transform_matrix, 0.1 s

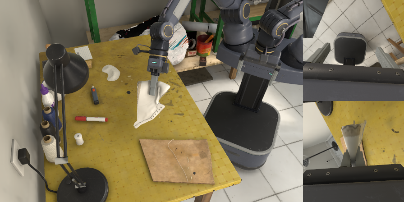R 672 -329 930, 63 17 -76, -73 -19 -65, 7. L 446 -13 959, 0 0 -100, 0 -100 0, 110. Camera 1293 -9 1610, -61 -32 -72, -46 89 0
right matrix: 0.254 -0.734 0.629 0.672 -0.967 -0.191 0.167 -0.329 -0.003 -0.651 -0.759 0.930; gripper: 0.007
left matrix: 1.000 0.000 -0.002 0.446 0.000 -1.000 0.001 -0.013 -0.002 -0.001 -1.000 0.959; gripper: 0.110

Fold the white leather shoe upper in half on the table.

right matrix: 0.254 -0.616 0.746 0.696 -0.967 -0.163 0.195 -0.322 0.002 -0.771 -0.637 0.923; gripper: 0.005
left matrix: 1.000 0.000 -0.001 0.446 0.000 -1.000 0.001 -0.013 -0.001 -0.001 -1.000 0.959
